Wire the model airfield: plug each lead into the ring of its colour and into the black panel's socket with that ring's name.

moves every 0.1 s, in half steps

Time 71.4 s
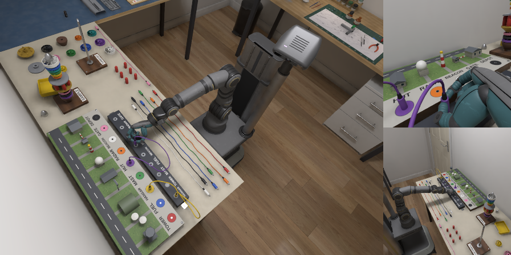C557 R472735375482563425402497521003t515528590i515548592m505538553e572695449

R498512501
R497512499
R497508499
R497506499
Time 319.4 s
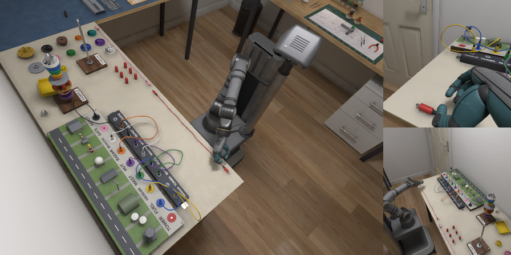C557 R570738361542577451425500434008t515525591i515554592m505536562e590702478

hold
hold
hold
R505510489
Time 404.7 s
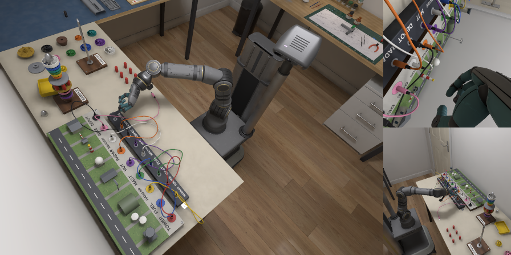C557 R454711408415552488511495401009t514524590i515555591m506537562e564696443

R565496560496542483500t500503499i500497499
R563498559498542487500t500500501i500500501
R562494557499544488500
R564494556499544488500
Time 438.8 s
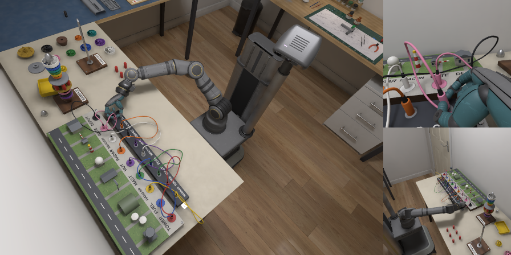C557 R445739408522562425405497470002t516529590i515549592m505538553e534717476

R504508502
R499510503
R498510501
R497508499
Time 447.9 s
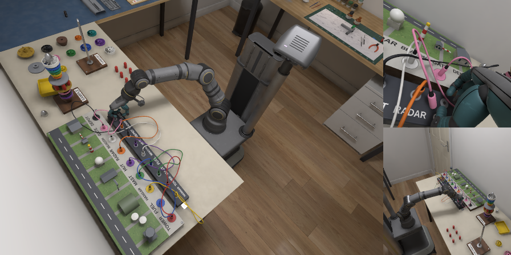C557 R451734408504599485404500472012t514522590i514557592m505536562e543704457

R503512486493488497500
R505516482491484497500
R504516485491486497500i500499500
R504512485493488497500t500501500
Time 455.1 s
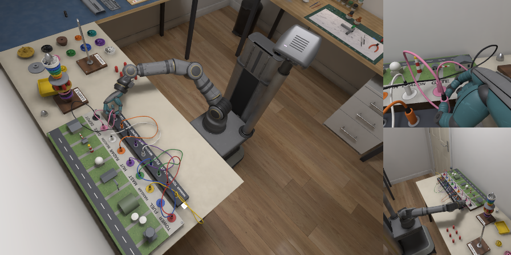C557 R445734408524562426405500469002t515528590i517548592m506538553e533718475

R509504503498500494500t502509496
R504514502
R501514502499500498500
R497508499t502509496
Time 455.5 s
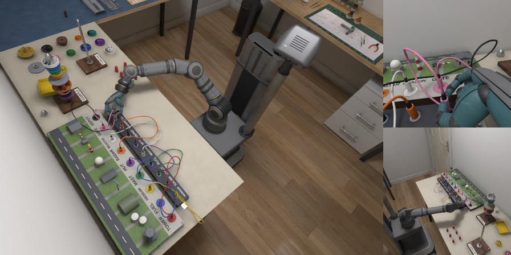C557 R446735408525561425405501469002t515528590i517548592m506538553e533718476

R487502495
R473500492
R463500489
R464498490
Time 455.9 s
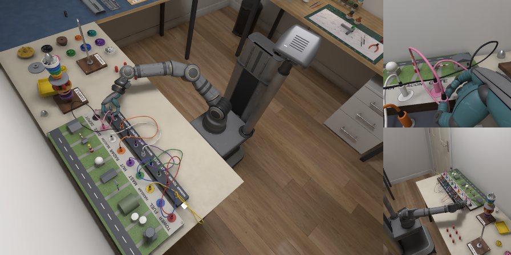C557 R442736407526561425405502469002t515528590i517548592m506538553e530721473

R485494496
R508490502
R526488507
R531490506
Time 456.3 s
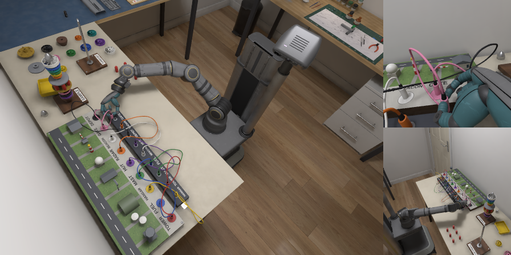C557 R443734407525561425405501469002t515528590i517548592m506538553e529721473

R522494504
hold
hold
hold
R500504500
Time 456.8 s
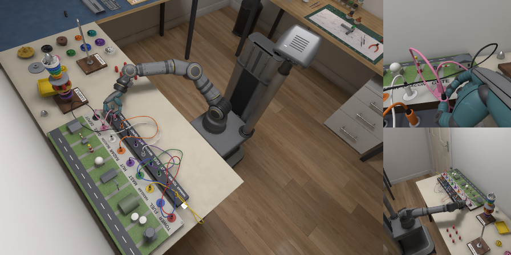C557 R445734408525561425405501469002t515528590i517548592m506538553e532719475

R500506500501500502500
R501510502
R500510500
R498510501
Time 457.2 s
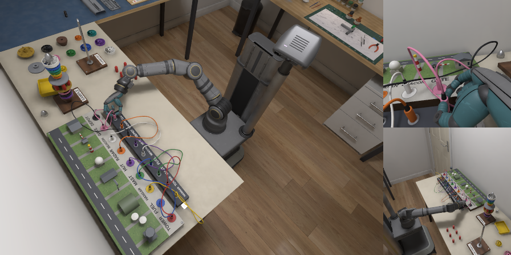C557 R445735408525562425405501469002t515528590i517548592m506538553e532719475

R500510500
R501508502
R501506502
hold
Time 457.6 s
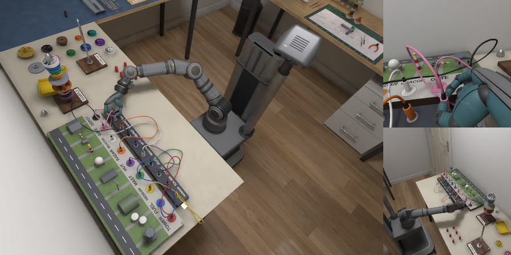C557 R445736408525562425405501469002t516528590i517548592m506538553e532719476

R498506497
R499506498
hold
hold
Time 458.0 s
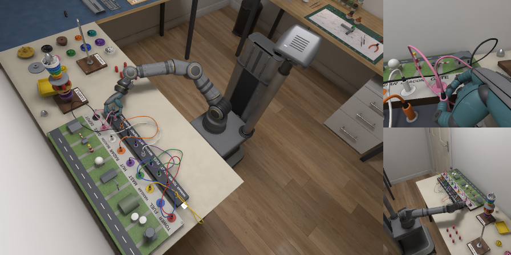C557 R445737408525562425405501469002t517528590i517548592m506538553e532719476

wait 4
R500502500
R499500498
hold
R496500498
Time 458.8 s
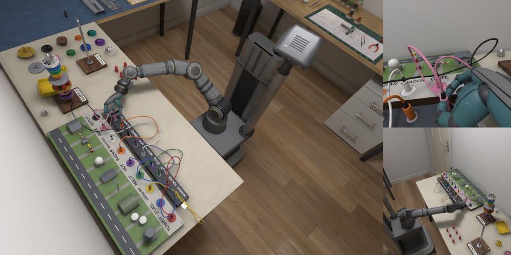C557 R445737408525562425405501469002t517528590i517548592m506538553e532719476

hold
R499502498
R499504498
R500504500
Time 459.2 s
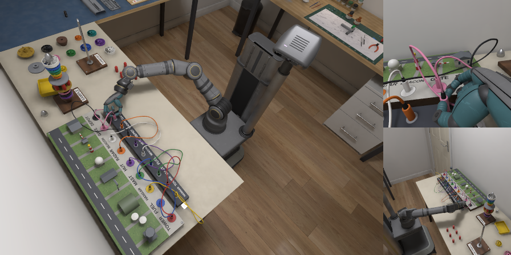C557 R445737408525562425405501469002t517528590i517548592m506538553e532719476

R500504500
hold
hold
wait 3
R499500498
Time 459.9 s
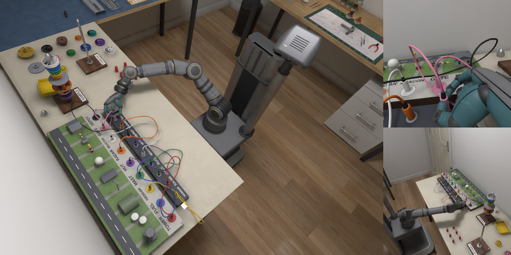C557 R445737408525562425405501469002t517528590i517548592m506538553e532719476

R499496498
R499492498
R501490497
hold
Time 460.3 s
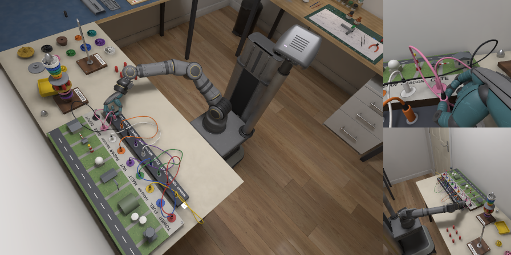C557 R445736408525562425405501469002t516528590i517548592m506538553e532719475

hold
R500498500t502509495i500492497
hold
hold
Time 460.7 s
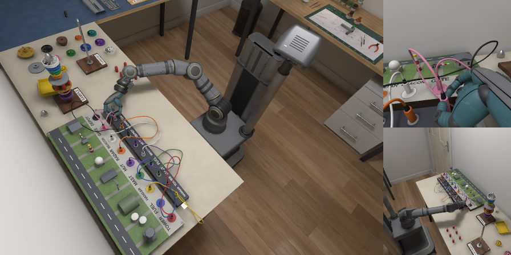C557 R445735408525562425405501469002t517528590i516548592m506538553e532719475

hold
hold
hold
Rt500508496i500494497
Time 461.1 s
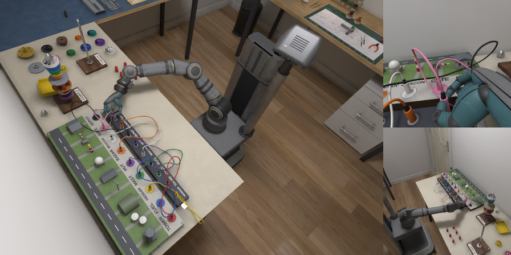C557 R445735408525562425405501469002t517528590i516548592m506538553e532719475

Rt500507496
Ri501495498
Rt500506497
Ri501496498
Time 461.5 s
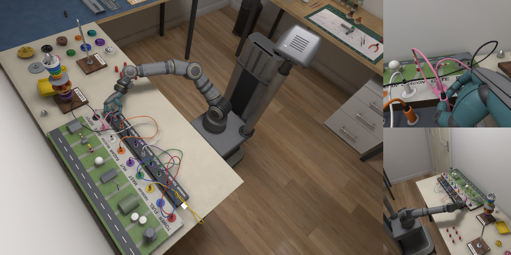C557 R445735408525562425405501469002t517528590i515548592m506538553e532719475

hold
hold
hold
R498500497t500507497i500495498
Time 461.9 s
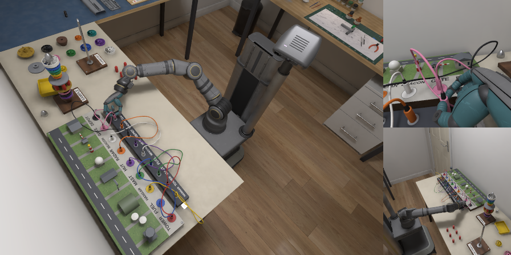C557 R445735408525562425405501469002t517528590i515548592m506538553e532719475

R497500495
R497502495
R498504497i501494497
R499506498
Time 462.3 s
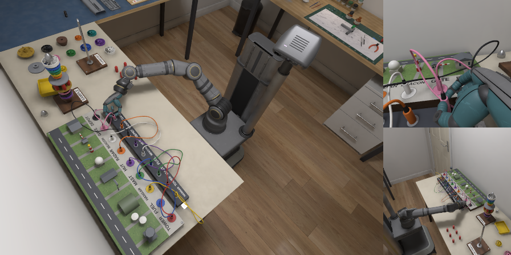C557 R445736407525562425405501469002t516528590i515548592m506538553e532719475

R499506498
R500506500
hold
hold
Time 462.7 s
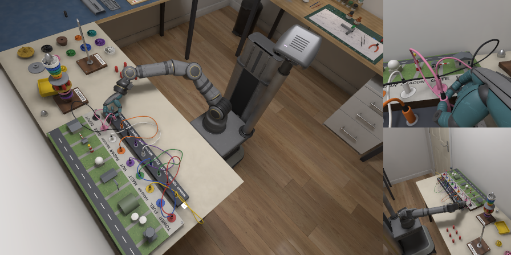C557 R445736407525562425405501469002t517528590i515548592m506538553e532719475

R500504500
R500506500
R501506502
hold
R502506503
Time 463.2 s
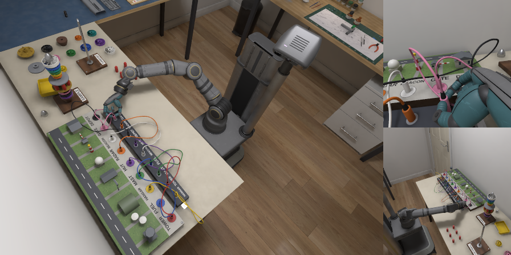C557 R445737407525562425405501469002t517529590i515548592m506538553e532719475

hold
hold
R499504503
hold
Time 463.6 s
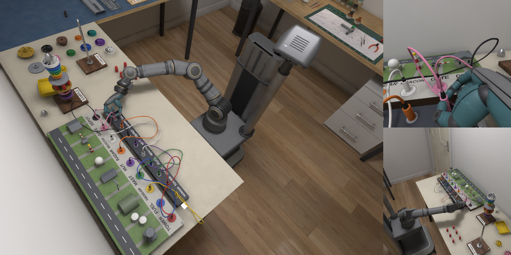C557 R445737408525562425405501469002t517529590i515548592m506538553e532719476

hold
hold
hold
R500500500t498507496i501493497
R500496500
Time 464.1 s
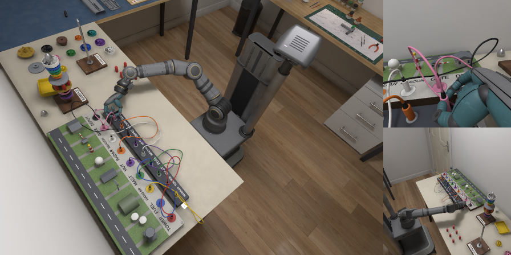C557 R445737408525562425405501469002t517529590i515548592m506538553e532719476

R499494498
R499494498
R499496498t499505497i501495497
Rt500503498i501497498
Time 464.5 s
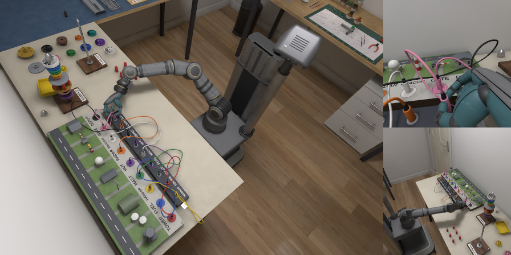C557 R445736408525562425405501469002t515529590i515549592m506538553e532719475

Rm500500501
Rm500500502
Rt500503499
Rt500504499i500496498
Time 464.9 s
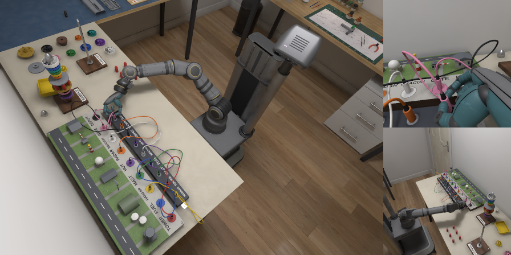C557 R445736408525562425405501469002t515528590i516549592m506538555e532719475

R502498499i500495498
Rt501505498m500500499
R500498500496500498500m500500498
R500498500491500494500t501506498i501494497
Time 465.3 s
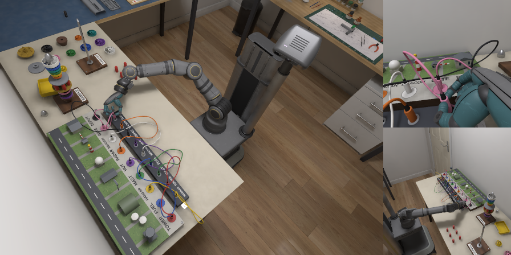C557 R445736407525562425405501469002t515528590i515549592m506538554e532719475

R500498500486500490500
R500498500483500490500
R500498500483500490500
R500498500487500492500
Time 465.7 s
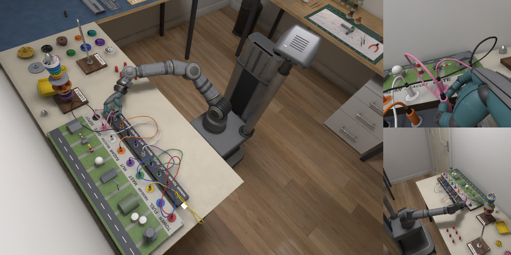C557 R445735407528553420405504469002t515529590i515549592m506538553e531721477

hold
R499500498496500498500
hold
hold
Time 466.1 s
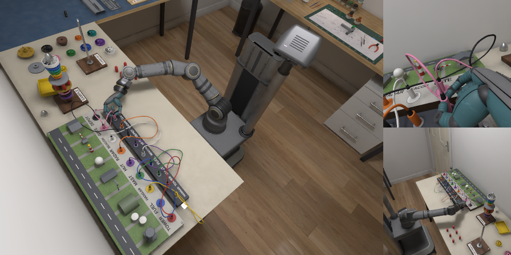C557 R445735407529549418405505469002t515529590i515549592m506538553e531722478

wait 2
R499502498
R499504498
R497506499
R497504499
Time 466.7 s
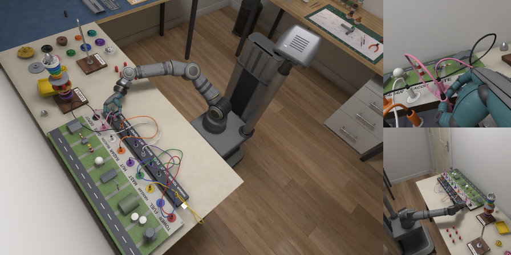C557 R445735407529549418405505469002t515529590i515549592m506538553e530722478

R499504498
hold
R502502499
R501502502
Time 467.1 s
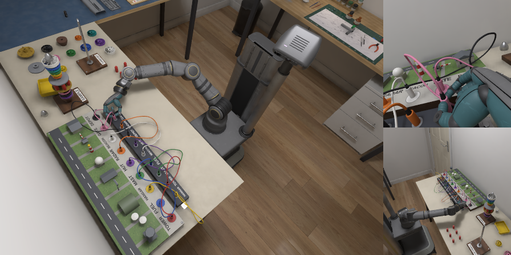C557 R445736407529549418405505469002t515529590i515549592m506538553e530723478

hold
R498502501
R499504498t500507497i502493496
Ri502492495
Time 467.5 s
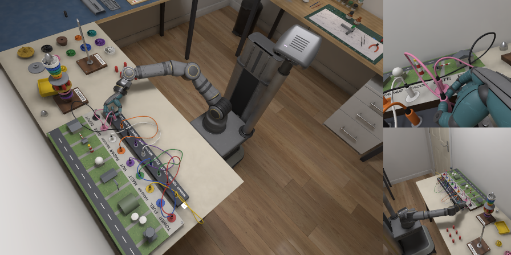C557 R445736407529549418405505469002t516529590i515548592m506538553e530723478

Rt500508496i502491495
R500502500t500509496i501490495
hold
hold
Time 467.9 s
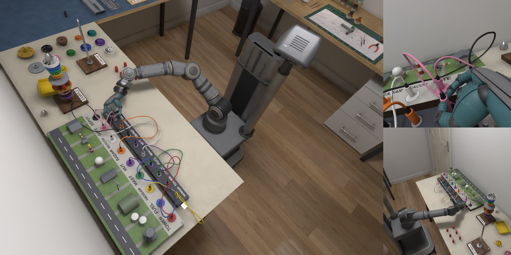C557 R445736407529549418405505469002t516529590i516548592m506538553e530723478

Rt500509495
hold
hold
hold
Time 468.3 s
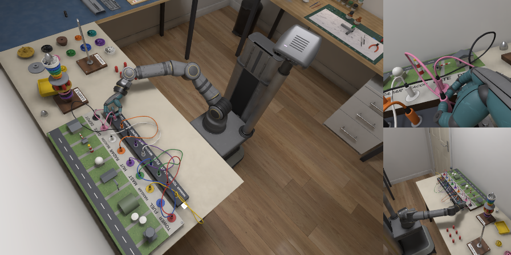C557 R445736407529549418405505469002t515529590i515548592m506538553e530723478

R499502498
R498502497
hold
R500502500
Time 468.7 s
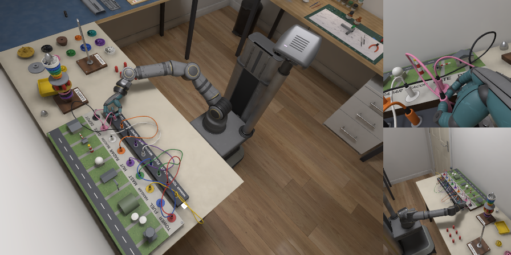C557 R445736407529549418405505469002t516528590i515548592m506538553e530723478

R501502502
R502502503
hold
hold
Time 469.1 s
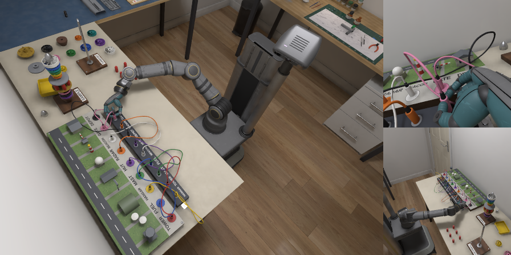C557 R445736408529549418405504469002t516529590i515548592m506538553e531723478

hold
hold
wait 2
R501504502
hold
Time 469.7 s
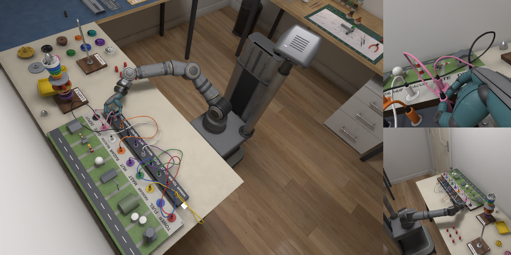C557 R445736408529549418405504469002t516529590i515548592m506538553e531723479

hold
R498504501
hold
hold
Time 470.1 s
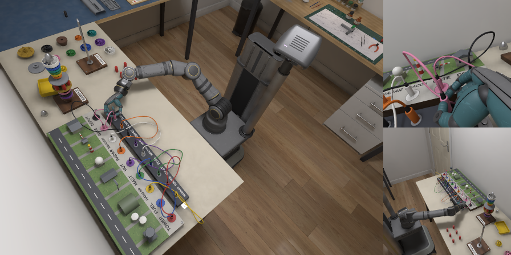C557 R445737408529549418405504469002t516529590i515548592m506538553e531723479

R500504500
hold
hold
hold
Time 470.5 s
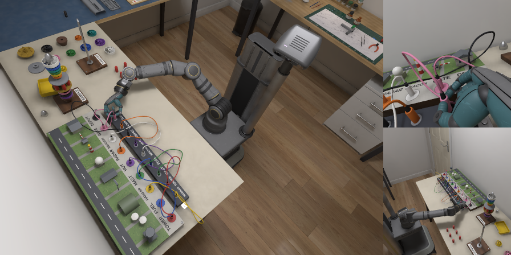C557 R445737408529549418405504469002t516529590i515548592m506538553e531723479

hold
hold
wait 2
Rt500511495i503488492
Rt501518490i504482486m500500501
